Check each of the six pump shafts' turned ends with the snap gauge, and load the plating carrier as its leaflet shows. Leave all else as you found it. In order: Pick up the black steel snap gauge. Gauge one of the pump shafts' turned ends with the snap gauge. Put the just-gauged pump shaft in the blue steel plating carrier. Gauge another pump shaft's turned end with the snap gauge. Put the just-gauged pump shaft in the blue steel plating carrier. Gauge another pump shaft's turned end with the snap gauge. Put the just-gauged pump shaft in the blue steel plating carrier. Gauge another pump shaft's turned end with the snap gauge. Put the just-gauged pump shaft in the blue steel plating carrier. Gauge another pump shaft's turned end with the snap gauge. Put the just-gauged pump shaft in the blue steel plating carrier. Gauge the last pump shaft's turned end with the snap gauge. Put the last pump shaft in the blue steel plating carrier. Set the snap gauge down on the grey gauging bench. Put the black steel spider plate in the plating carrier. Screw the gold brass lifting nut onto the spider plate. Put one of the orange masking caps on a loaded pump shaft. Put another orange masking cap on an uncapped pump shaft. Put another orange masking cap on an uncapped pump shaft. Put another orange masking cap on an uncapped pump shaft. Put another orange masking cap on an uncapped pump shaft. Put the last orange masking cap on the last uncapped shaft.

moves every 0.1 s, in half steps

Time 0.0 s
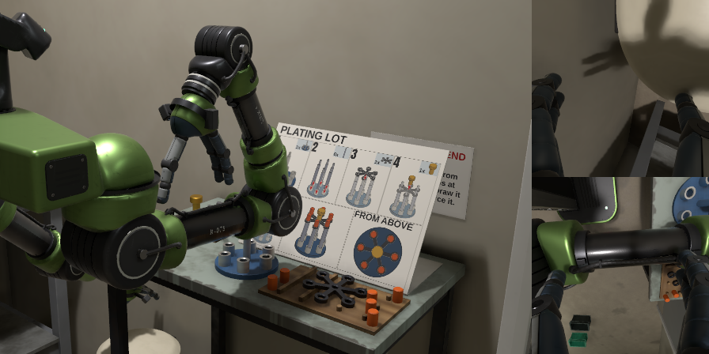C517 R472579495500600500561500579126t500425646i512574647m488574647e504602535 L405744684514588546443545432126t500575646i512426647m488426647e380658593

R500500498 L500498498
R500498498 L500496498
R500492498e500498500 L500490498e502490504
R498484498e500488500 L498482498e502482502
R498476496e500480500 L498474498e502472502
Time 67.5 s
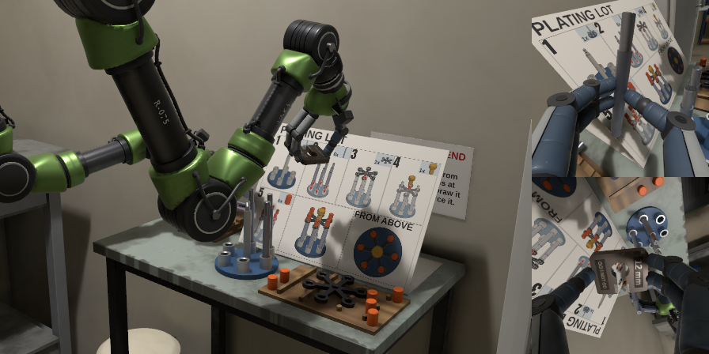C517 R525575543481595525414496450057t500462645i512537646m488537646e474585484 L494597579598517504499530405008t500512644i512487647m488487646e371590541

L614440400490490498500
L602452392496496498500
L586464393
L564476410
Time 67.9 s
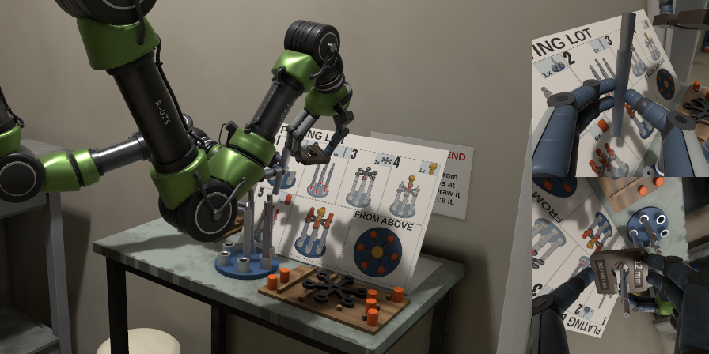C517 R525575543481595525414496450057t500462645i512537646m488537646e474585484 L510590564598517507502526404008t500512644i512487647m488487646e377589540

L545484432
L526492457
hold
hold
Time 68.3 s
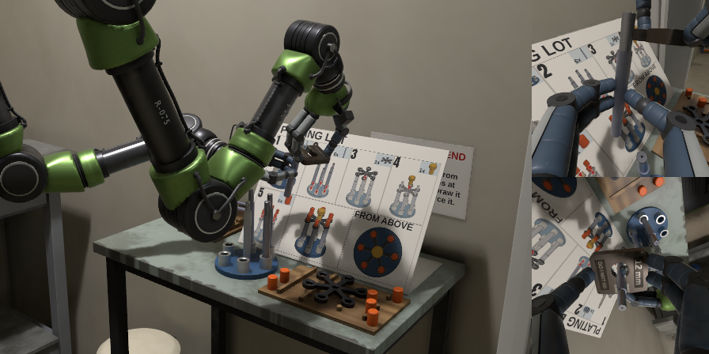C517 R525575543481595525414496450057t500462645i512537646m488537646e474585484 L515589557598516507502527404008t500512644i512487647m488487646e380589539

hold
hold
R494492508502500500500
R489488518 L496496500
R485484525504500498500
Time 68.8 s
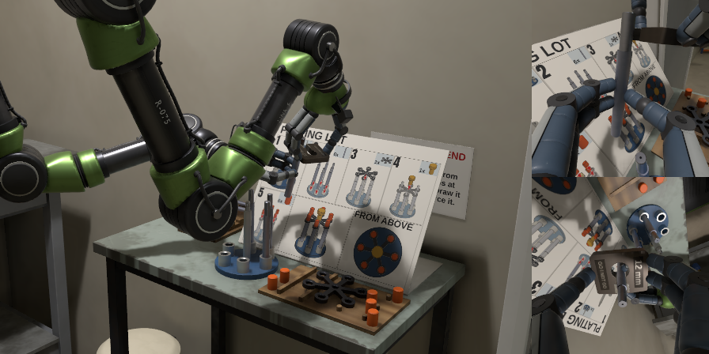C517 R525574544481595526414496450057t500462645i512537646m488537646e474584485 L515589557598516507502527404008t500512644i512487647m488487646e380589539

R483484527
R483486525 Lt500476488m500524487
R485488521
hold
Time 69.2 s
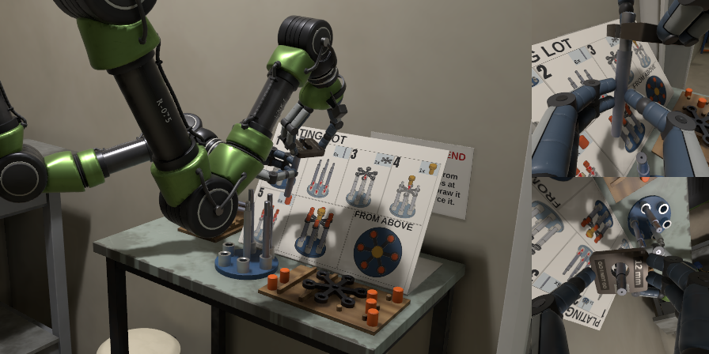C517 R523573548482595527413498450057t500462645i512537646m488537646e474584487 L515589557598516507502527404008t500513644i512488647m488488646e380589539

Rt500532491i500474493m500474493
hold
R496496500
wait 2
R500500492
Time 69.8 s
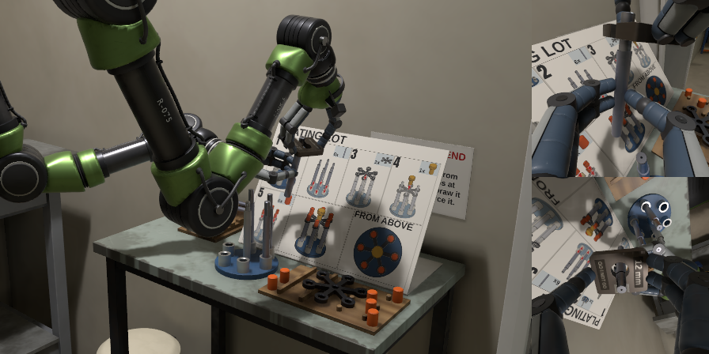C517 R522572549482595527414498450057t500462645i512537646m488537646e474584488 L515589557598516507502527404008t500513644i512487647m488488646e380589539

R505502484 L496496502
R509506476 L487492516
R511506472498502500500 L475486533
R509508472 L448480558498500498500
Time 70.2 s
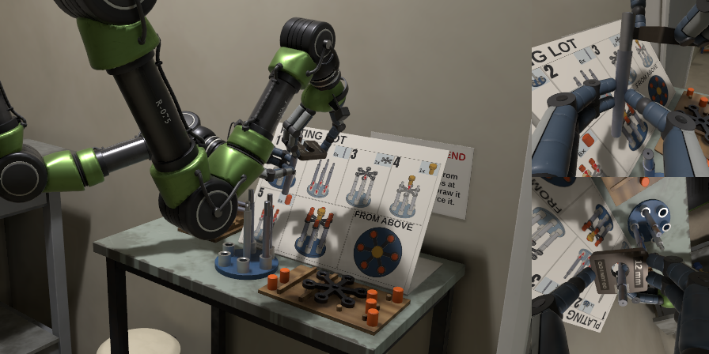C517 R524574545482595527413497450057t500462645i512537646m488537646e474584486 L513588560598516507502527404008t500513644i512488647m488488646e380589539

R507506474496500502500 L421478573496502496500
R503504482 L399488566490502494500
L388502546486504491500
L386522506482504489500
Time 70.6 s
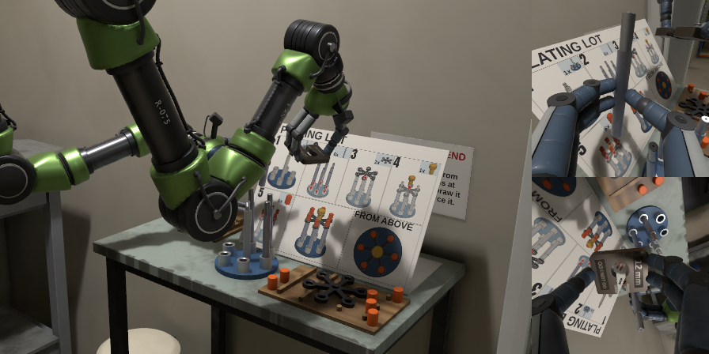C517 R525575543481595525413496450057t500462645i512537646m488537646e474584485 L499587569599514504501522402008t500513644i512488647m488488646e372590539

R498496496 L389540468482504487500
L403558426481504485500
L422572393479506485500
L451582372479506485500
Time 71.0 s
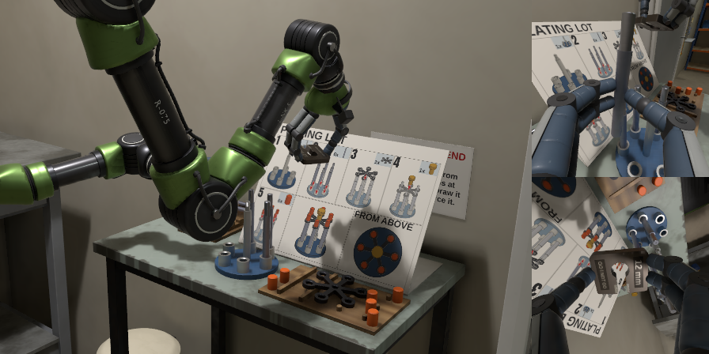C517 R525575542481595525413496450057t500462645i512537646m488537646e474584485 L484595558600507501500511401008t500513644i512488647m488488646e358592530

L477586363478506487500
L507584376482504489500i500525486
L526576397486504491500
L535562429
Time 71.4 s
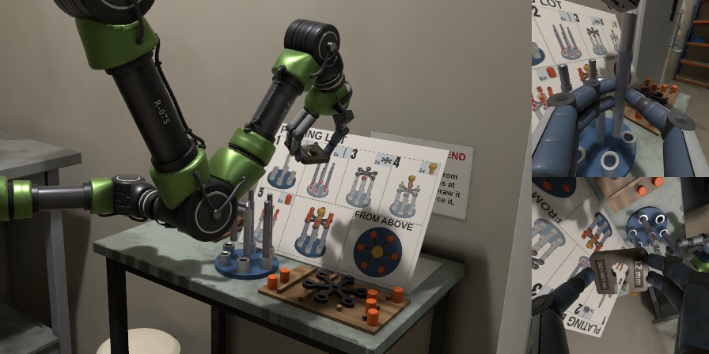C517 R525575542481595525413496450057t500462645i512537646m488537646e474584485 L485608540600501498498502400008t500513644i512488646m488488646e350592527

L534546457494502496500
L523526479
L512512490498502500500
hold
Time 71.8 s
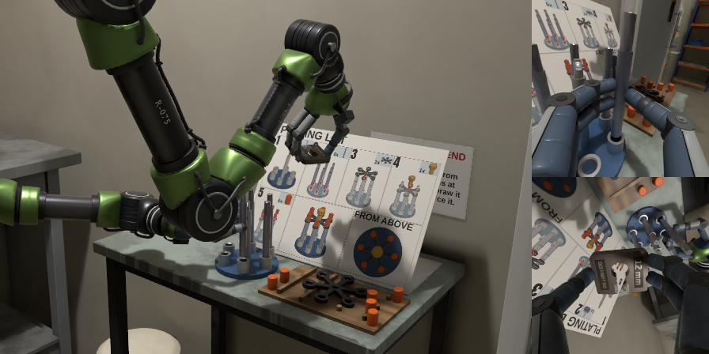C517 R525575543481595525413496450057t500462645i512537646m488537646e474584485 L489613536600499498498500400008t500513644i512488646m488488646e354592529

L500500498
hold
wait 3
L498504500
L498508500
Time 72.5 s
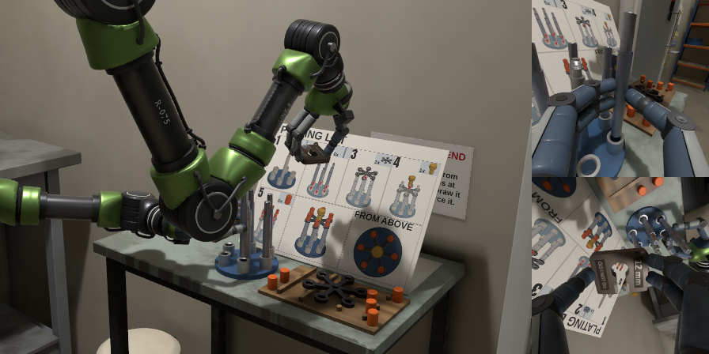C517 R525575542481595525413496450057t500462645i512537646m488537646e474584485 L490613536600500497497500400008t500513644i512488646m488488646e355592529

L498514500
L498518500
L498524500
L496528500
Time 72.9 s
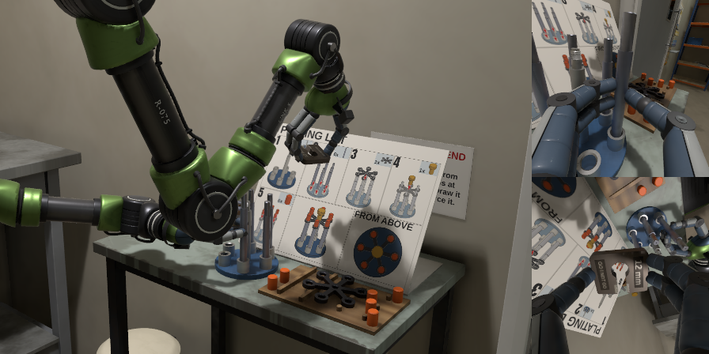C517 R525575542481595525413496450057t500462645i512537646m488537646e474584485 L490616536600500497497500400008t500513644i512488646m488488646e355592529

L496528500
L496528498
L498520498
hold
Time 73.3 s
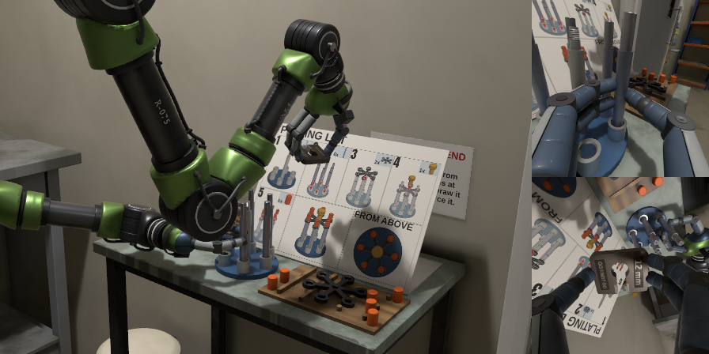C517 R525575542481595525413496450057t500462645i512537646m488537646e474584485 L490621536600500497497500400008t500513644i512488646m488488646e357592530

L498502500
hold
hold
hold
L496500500t500481492i500519491m500518492
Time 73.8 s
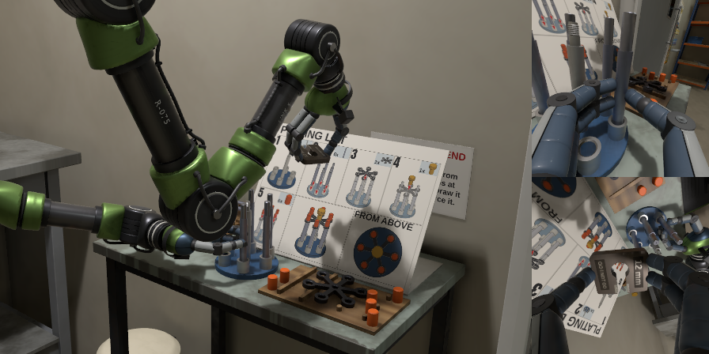C517 R525575542481595525413496450057t500462645i512537646m488537646e474584485 L490621536600500497497500400008t500513644i512488646m488488646e357592530

L494500500t500494498i500507498m500506498
Lt500501500i500499500m500499500
L492500500t500502500i500498500m500498500
L484498499t500502499i500497499m500497499
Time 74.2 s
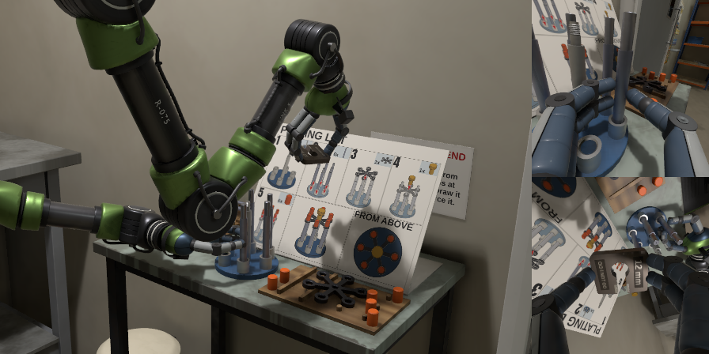C517 R525575542481595525413496450057t500462645i512537646m488537646e474584485 L489621536600500497497500400013t500516645i512486647m488486646e357592530

L472498501504498498500t500503499i500496499m500496499
L466494509518498493500i500496500m500496500
L461492519537496487500t500503501
L463490531561496482500t500502501i500498501m500498501
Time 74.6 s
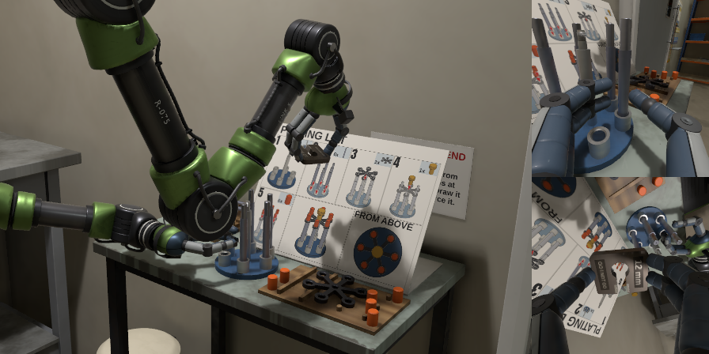C517 R525575542481595525413496450057t500462645i512537646m488537646e474584485 L484621538600496498499511401020t500519645i512482646m488482646e353592528

L464488539579496479500
L466488545593498478500
L470486551599500476500
L472488557603502478500
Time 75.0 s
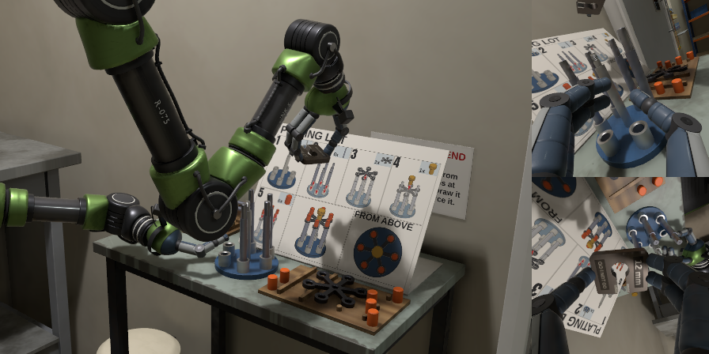C517 R525575542481595525413496450057t500462645i512537646m488537646e474584485 L479618545599485494504556417021t500520645i512481647m488481647e350592526

L474490561603504480500
L477490565605506484500
L479490569605506488500
L483488573604508490500
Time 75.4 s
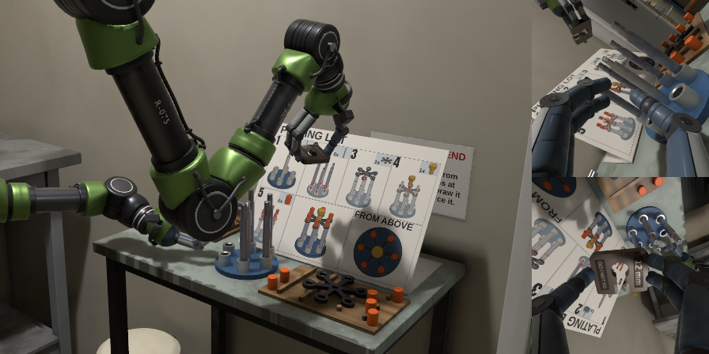C517 R525575543481595525413496450057t500462645i512537646m488537646e474584485 L476617555597483482509591460021t500520645i512481647m488481647e350592525

L485490577604510494500i500501500m500501500
L489492582604514498500
L493492584604516502500
L497494586604518506500
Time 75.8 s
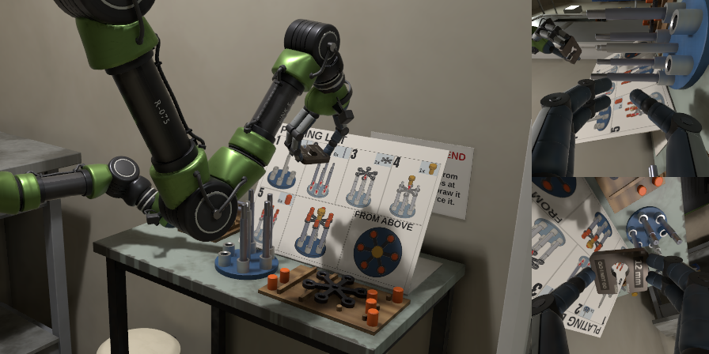C517 R525575543481595525413496450057t500462645i512537646m488537646e474584485 L475616567594496467509599514021t500520645i512482647m488482647e354592527

L499496586602522510500
L503496588602524514500
L505498590599526518500
L509498588597530522500
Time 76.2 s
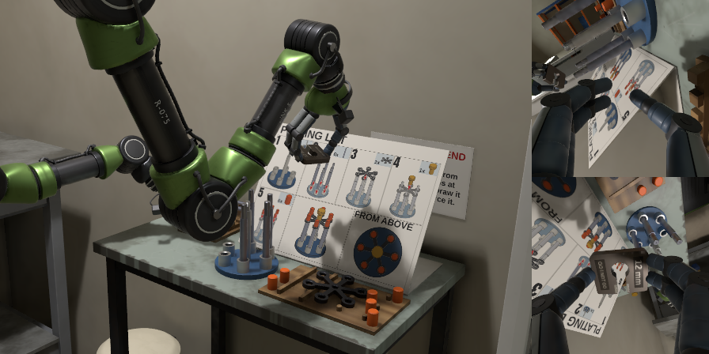C517 R525575543481595525413496450057t500462645i512537646m488537646e474584485 L475617580589522459509578562020t500520645i512482647m488482647e360592532

L511500588597532528500i500501500
L515500587595534532500t500499500i500500499
L519502585593536536500i500500499
L521504583589538539500i500499500
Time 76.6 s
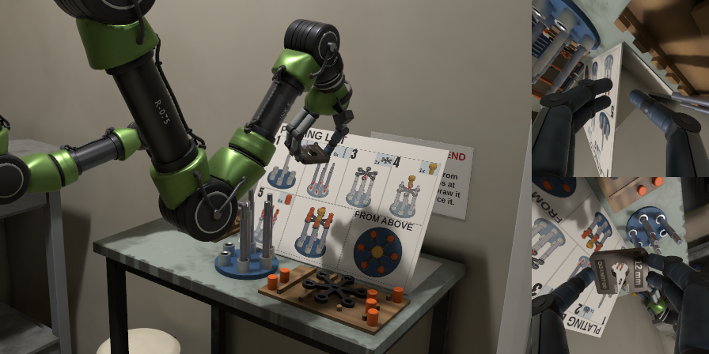C517 R525575543481595525413496450057t500462645i512537646m488537646e474584485 L477618594574556464514540591020t500519645i512483646m488482647e368591540

L523504579586540543500
L525506575584540549500t500497499i500502500m500503499
L525506571582542553500t500501500i500499500m500501500
L527508567576542557500t500497499i500502499m500503499
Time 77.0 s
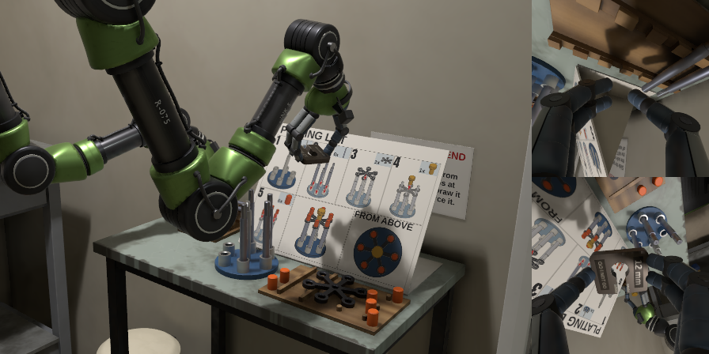C517 R525575543481595525413496450057t500462645i512537646m488537646e474584485 L481620606549585482530503595018t500518645i512482646m488483646e379588547

L530510565570542561500t500501501i500500501m500499501
L528510559560540558500i500500501
L526510553550534554500
L520510541536526543500
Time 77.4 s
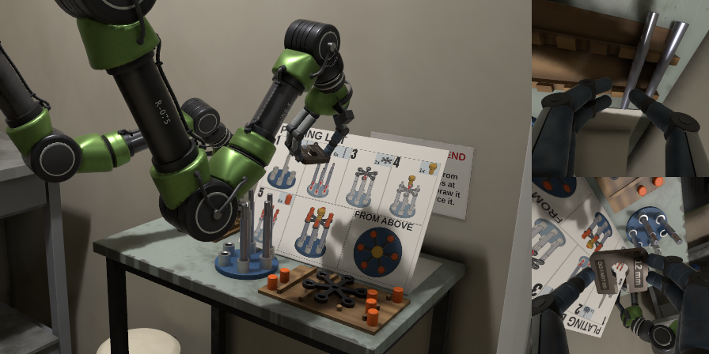C517 R525575543481595525413496450057t500462645i512537646m488537646e474584485 L485623616519598504551487585019t500519646i512482647m488483647e391582552

L517508531525518533500
L509504518513510521500
hold
hold
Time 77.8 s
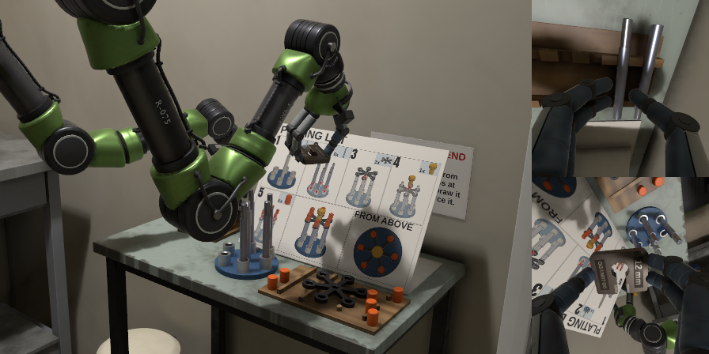C517 R525575542481595525413496450057t500462645i512537646m488537646e474584485 L487624620508599511558486581019t500519646i512482647m488483647e398579554

hold
hold
L498510500
L498522502
L500534504500500498500
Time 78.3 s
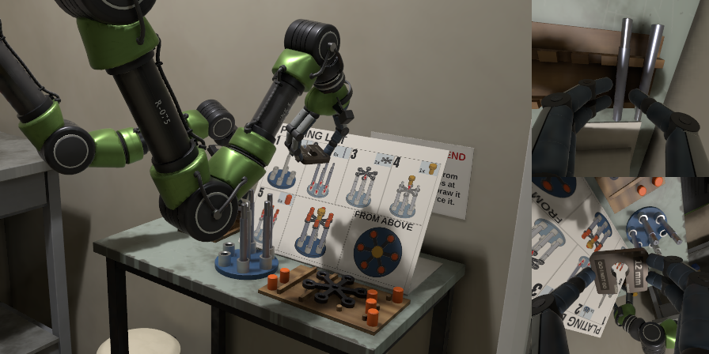C517 R525575542481595525413496450057t500462645i512537646m488537646e474584485 L487625620508599511558487581019t500519646i512482647m488483647e398579555

L500536504
L500536504
L500530502t500495500i500505500m500505500
L500522502i500506500m500506500
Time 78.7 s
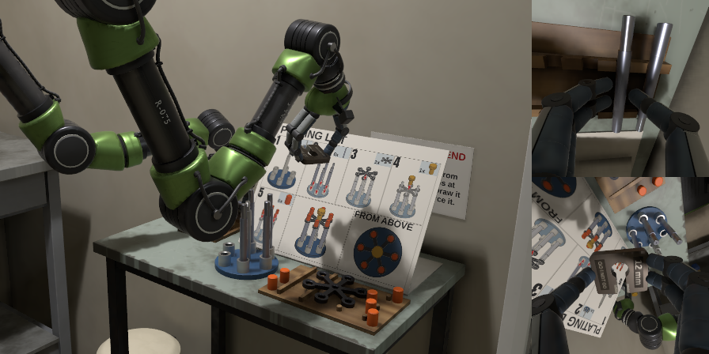C517 R525575542481595525413496450057t500462645i512537646m488537646e474584485 L487631621508599511558486581017t500518646i512483647m488483647e398578555

L498514500t500494500i500506500m500506500
L498506500t500499500i500507500
Lt500489495i500509496m500509496
Lt500478488i500517491m500518491
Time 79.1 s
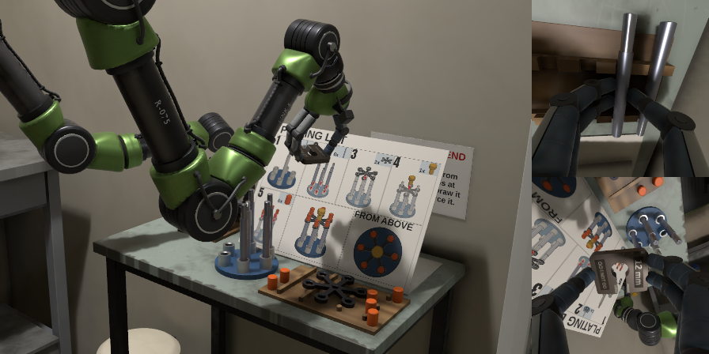C517 R525575542481595525413496450057t500462645i512537646m488537646e474584485 L487632621508599511558486581011t500515646i512488648m488487647e398578555

Lt500470482i500523487m500524488
Lm500523488
Lt500473484
L496496498t500473485i500524488m500524488
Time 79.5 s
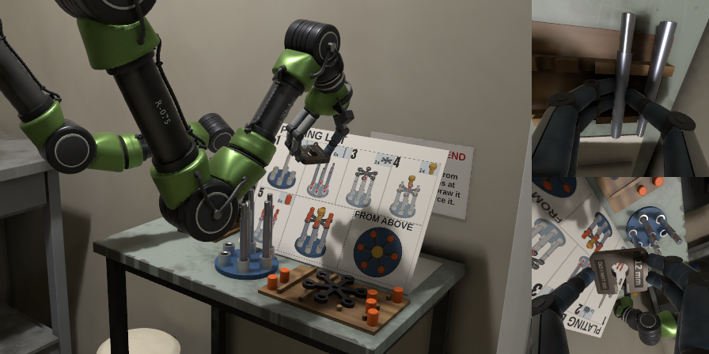C517 R525575543481595525413496450057t500462645i512537646m488537646e474584485 L487633621508599511558486581008t500513644i512487647m488487647e398578555

L496484498
L496472498498498500500
L496464494490488500500
L492464490478476501500
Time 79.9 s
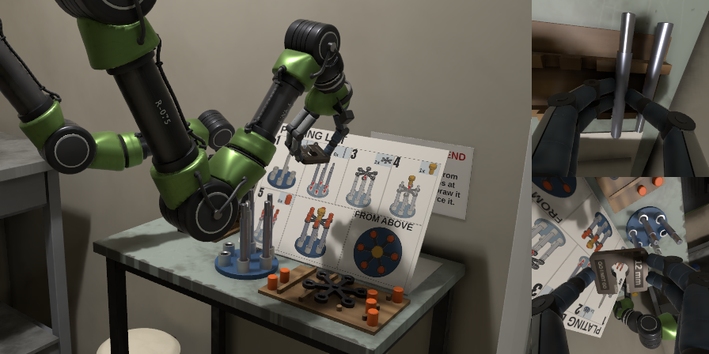C517 R525575543481595525413496450057t500462645i512537646m488537646e474584485 L487630620508599510556487582008t500513644i512487647m488487647e398578555

L489468484460456502500
L487468479444440504500
L485470475434428503500
L483470473428422505500
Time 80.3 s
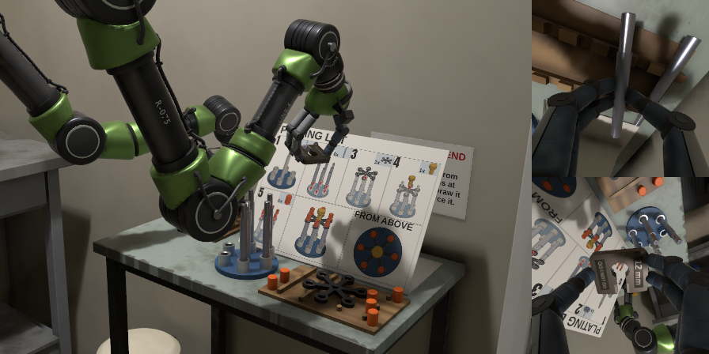C517 R525575542481595525413496450057t500462645i512537646m488537646e474584485 L486626617507599487532510594008t500513644i512487647m488487647e403574560

L481470471426420505500
Rt500532490i500474494m500475494 L481470469424418505500
L481470465424418505500
L481470463424418505500
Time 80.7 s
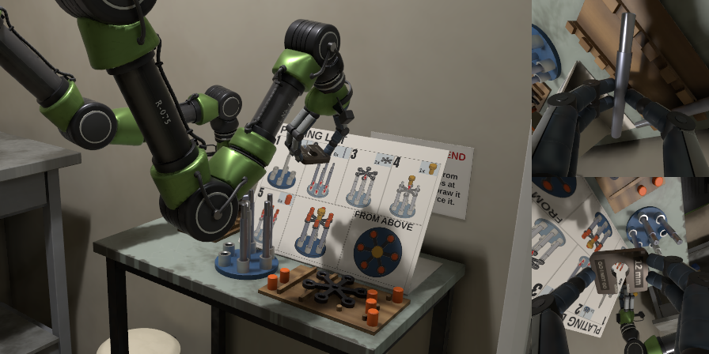C517 R525575543481595525413496450057t500462645i512537646m488537646e474584485 L484622611518587454491548587008t500513644i512487647m488487647e406568568

L481470463424420505500
L481470461424420505500
L484470459424420505500
L486470457424420505500
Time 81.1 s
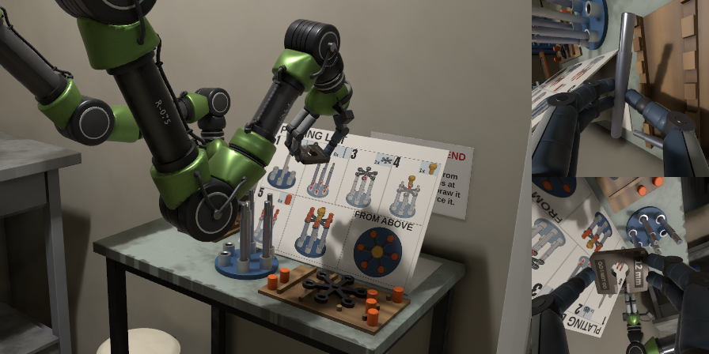C517 R525575543481595525413496450057t500463645i512537646m488537646e474584484 L482617605541565436459576551008t500513644i512487647m488487647e403568572

L488470455424420505500
L492468454424420505500
L494468454424420505500
L496468454424420503500
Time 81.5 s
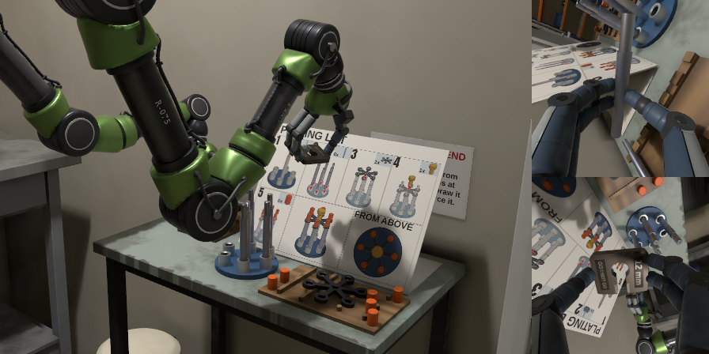C517 R525575543481595525413496450057t500463645i512537646m488537646e474584485 L482612598568541439446584496008t500513644i512487647m488487647e394575569

L500468454424420503500
L502468454424420503500t500474486
L508468454422420503500
L512468452422420503500
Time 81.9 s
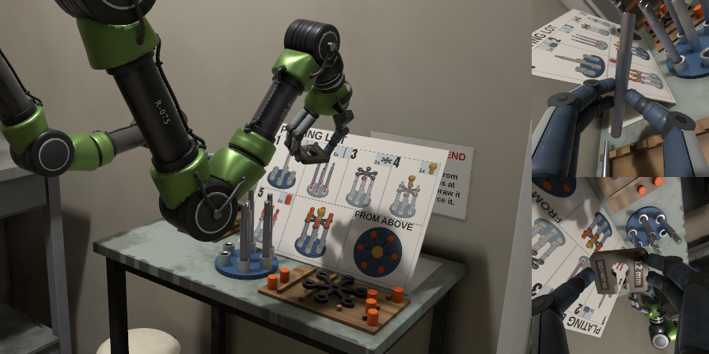C517 R525575543481595525413496450057t500463645i512537646m488537646e474584485 L483607592590522462458571443008t500513644i512487647m488487647e383584559

L518466451424420503500
L526460445426422503500
L547448432436434502500
L571438419450448500500
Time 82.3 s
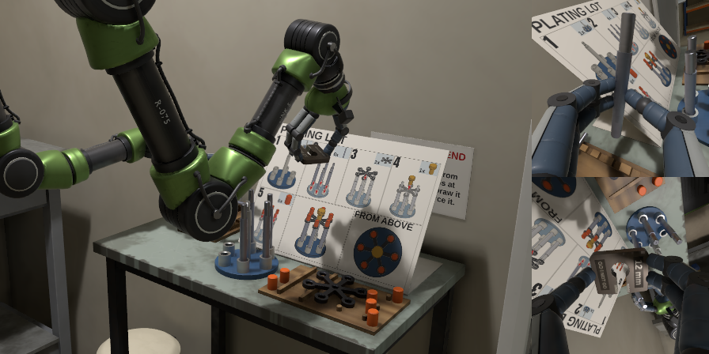C517 R525575543481595525413496450057t500463645i512537646m488537646e474584485 L488601585599516495489540409008t500513644i512487647m488487647e372590544

L596434404468468499500
L610438396
L610450392
L600462396
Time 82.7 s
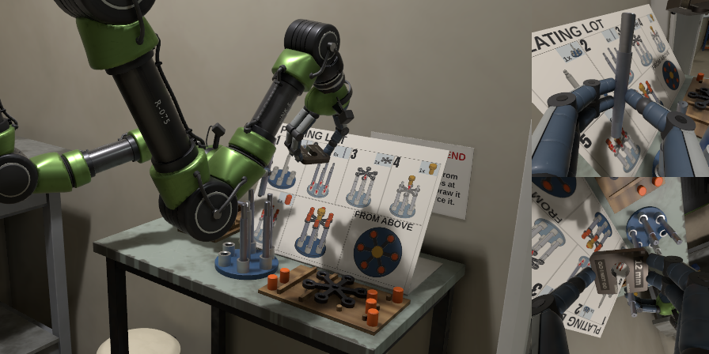C517 R525575543481595525413496450057t500463645i512537646m488537646e474584485 L504592570598516507502527404008t500513644i512487647m488487647e374590540

L576472409
L553482428
L528488455
L513494476
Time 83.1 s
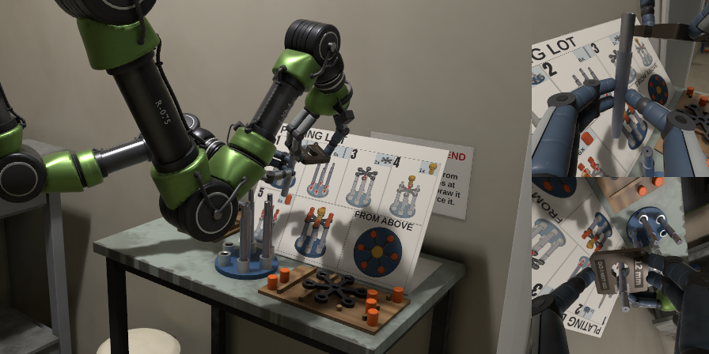C517 R525575542481595525413496450057t500463645i512537646m488537646e474584485 L514589558598516507502527404008t500513644i512487647m488487647e379589539

hold
hold
hold
hold
R490494506502502496500
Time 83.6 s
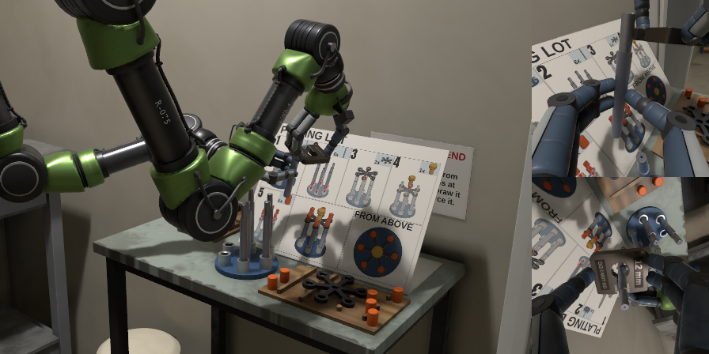C517 R525575542481595525413496450057t500463645i512537646m488537646e474584485 L515589557599516506502527404008t500513644i512487647m488487647e380589539

R485490513504502494500
R481488521 Lt500475487i500525487m500525487
R481488523
R483488521
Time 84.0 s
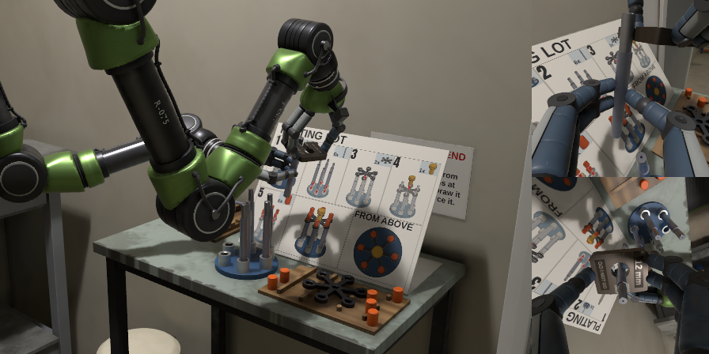C517 R523574545483595527413498451057t500463645i512537646m488537646e473585485 L515589557599516506502527404008t500513644i512488647m488487647e380589539

R485490519
R487490516
R489492514
R492492508
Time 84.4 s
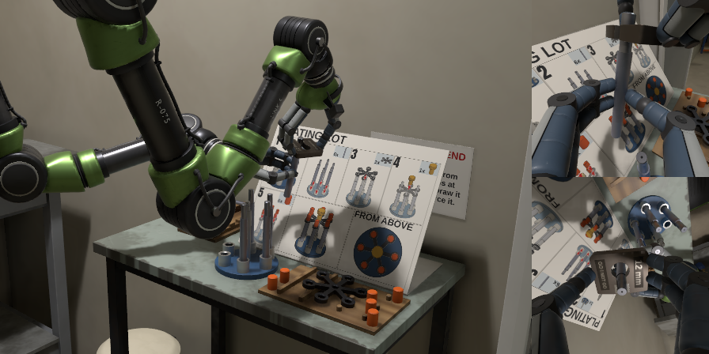C517 R522573548483595527413499451057t500463645i512537646m488537646e473584487 L515589557599516506502527404008t500513644i512488647m488488647e380589539

hold
hold
hold
R500500492
R505502484 L496496502
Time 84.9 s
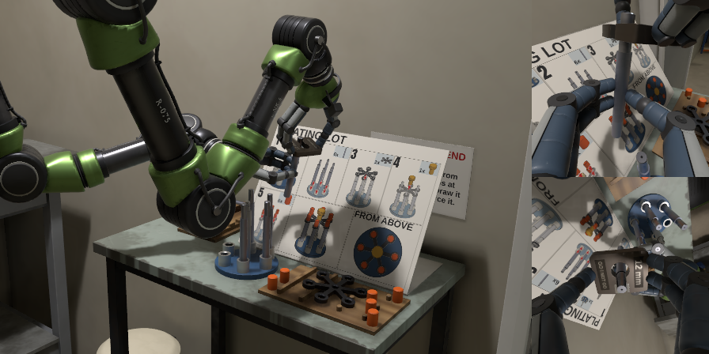C517 R521572548483595527413499451057t500463645i512537646m488537646e473584487 L515589557599516506502527404008t500513644i512488647m488488647e380589539

R511506476 L487492514
R513508470 L477486531
R515508471498500502500 L454482554498500500500
R513506474498500504500 L431482569496500498500
